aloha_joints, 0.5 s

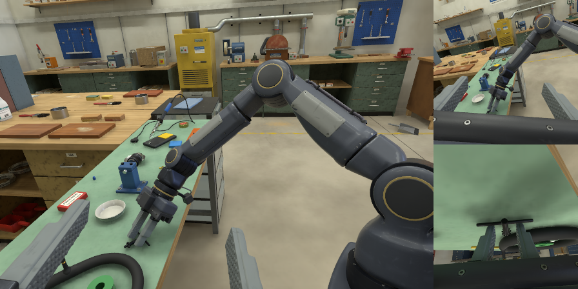R joints 17 56 18 81 22 32 84, 619 -96 16, 30 67 -68, -91 41 1, 30. L joints 13 -18 -10 133 69 74 41, 322 141 350, 45 -89 -7, -86 -41 -32, 110. Torso joints 514. Camera 220 251 488, 38 -83 -42, -92 -39 -5
[0.221, -0.321, -0.182, 2.320, 1.209, 1.298, 0.714, 1.00, 0.304, 0.980, 0.307, 1.410, 0.391, 0.557, 1.462, 0.27, 0.514]

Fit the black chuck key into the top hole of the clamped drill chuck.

[0.221, -0.320, -0.182, 2.320, 1.209, 1.298, 0.714, 1.00, 0.306, 0.980, 0.307, 1.411, 0.391, 0.558, 1.462, 0.00, 0.514]
